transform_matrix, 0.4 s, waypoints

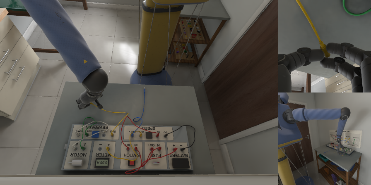R 546 -635 48, -25 -30 -92, 45 -88 16, 0, tips 0 -12 159, 15 12 161, -15 2 158. Base. Camera 961 -482 793, -49 17 -86, 21 97 8
matrix: 0.856 0.452 -0.252 0.546 0.376 -0.878 -0.296 -0.635 -0.355 0.159 -0.921 0.048; gripper: 0.000; thumb: 0.000 -0.012 0.159; index: 0.015 0.012 0.161; middle: -0.015 0.002 0.158
base: 0.000 0.000 0.000

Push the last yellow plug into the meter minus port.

matrix: 0.910 0.340 -0.237 0.551 0.269 -0.920 -0.286 -0.633 -0.316 0.197 -0.928 0.078; thumb: 0.000 -0.007 0.156; index: 0.015 0.004 0.156
